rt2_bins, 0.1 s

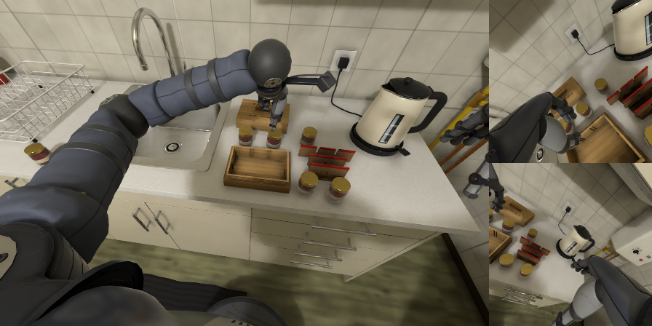R 440 -221 292, 0 0 -100, 100 0 0, 96, tips 15 -12 123, 21 106 124, 4 106 125, -13 107 122, -28 104 102. L 566 106 187, -1 1 -100, -100 -9 1, 24, tips 15 -27 125, 23 -65 126, 6 -66 125, -10 -40 66, -21 -39 60. Camera 122 27 533, 61 23 -76, 35 -94 0

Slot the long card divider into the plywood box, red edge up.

0 128 128 128 128 128 128 0 128 128 128 128 128 128 128 128 128 128 128 128 128 128 128 136 113 120 128 129 130 199 128 130 129 128 126 129 129 127 129 128 128 128 128 128 128
